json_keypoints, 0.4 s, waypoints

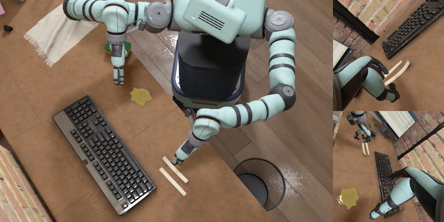R 474 -300 959, -1 0 -100, 100 0 -1, 81, tips 13 -10 103, 18 89 104, 3 90 105. L 710 -67 816, 0 -1 -100, -82 57 0, 17, tips 14 -18 90, 14 -59 91, 5 -37 63. Camera 1017 -35 2020, -36 -9 -93, -14 99 -4
{"right": {"points": [474.3, -300.2, 1078.5, 423.4, -300.4, 958.8, 524.0, -300.3, 958.3], "thumb": [12.6, -10.4, 103.3], "index": [17.8, 89.0, 104.3], "middle": [3.4, 89.6, 105.3]}, "left": {"points": [709.8, -66.3, 936.4, 694.8, -56.7, 816.3, 725.1, -77.6, 816.5], "thumb": [13.6, -18.3, 90.3], "index": [14.1, -58.7, 91.4], "middle": [5.3, -36.7, 62.5]}}

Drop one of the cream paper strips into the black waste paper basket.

{"right": {"points": [474.5, -300.0, 1078.5, 423.5, -300.0, 958.8, 524.1, -300.0, 958.2], "thumb": [12.6, -10.3, 103.3]}, "left": {"points": [739.7, -91.5, 889.8, 727.2, -82.1, 769.4, 756.5, -104.4, 770.3], "thumb": [13.8, -17.8, 90.8], "index": [14.0, -60.5, 91.4], "middle": [5.3, -36.7, 63.0]}}
